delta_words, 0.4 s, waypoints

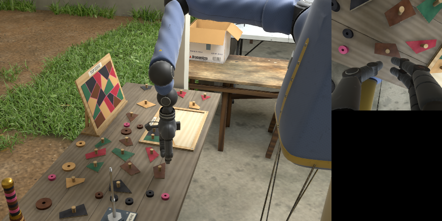R 4 886 1249, 0 100 2, -10 -2 100, 19, tips 0 -21 177, 15 20 178, -15 20 178. Base. Camera 966, 0 48 88, 100 0 0

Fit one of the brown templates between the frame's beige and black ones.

R left 23 down 37 near 3 cw 1 close 2t500502500i500498500m500498500 B500500500
